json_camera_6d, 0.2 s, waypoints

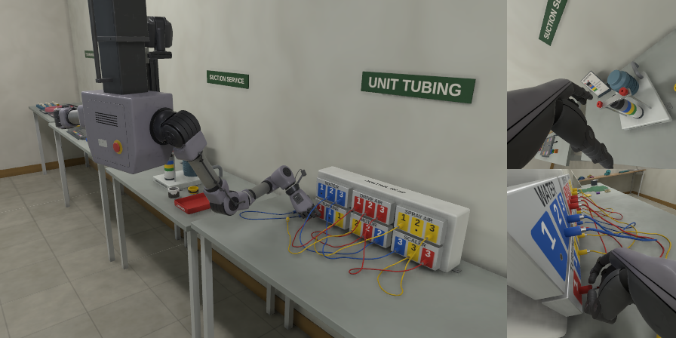R 270 194 1665, 56 65 52, 25 47 -85, 1, tips 14 35 108, 22 60 110, 5 43 71, -11 41 65, -27 37 57. L -548 -211 2051, -22 81 55, -49 39 -78, 96, tips 15 12 123, 26 -105 124, 5 -106 125, -16 -106 122, -40 -102 103. Base. Camera 730, 1 -95 -31
{"right": {"position": [0.270, 0.194, 1.665], "rotation": [0.790, -0.605, -0.101, 0.247, 0.465, -0.850], "gripper": 0.001, "thumb": [0.014, 0.035, 0.108], "index": [0.022, 0.060, 0.110], "middle": [0.005, 0.043, 0.071], "ring": [-0.011, 0.041, 0.065], "little": [-0.027, 0.037, 0.057]}, "left": {"position": [-0.548, -0.211, 2.051], "rotation": [0.843, 0.441, -0.307, -0.489, 0.393, -0.779], "gripper": 0.096, "thumb": [0.015, 0.012, 0.123], "index": [0.026, -0.105, 0.124], "middle": [0.005, -0.106, 0.125], "ring": [-0.016, -0.106, 0.122], "little": [-0.040, -0.102, 0.103]}, "base": [0.000, 0.000, 0.000]}

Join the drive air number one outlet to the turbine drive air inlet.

{"right": {"position": [0.253, 0.165, 1.643], "rotation": [0.785, -0.615, -0.069, 0.281, 0.454, -0.846], "gripper": 0.012, "thumb": [0.017, 0.027, 0.109], "index": [0.022, 0.064, 0.109], "middle": [0.005, 0.044, 0.074], "ring": [-0.012, 0.040, 0.067], "little": [-0.027, 0.037, 0.059]}, "left": {"position": [-0.549, -0.210, 2.051], "rotation": [0.843, 0.442, -0.307, -0.489, 0.392, -0.779], "gripper": 0.096, "thumb": [0.015, 0.012, 0.123], "index": [0.026, -0.105, 0.124], "middle": [0.005, -0.106, 0.125], "ring": [-0.016, -0.106, 0.122], "little": [-0.040, -0.102, 0.103]}, "base": [0.000, 0.000, 0.000]}
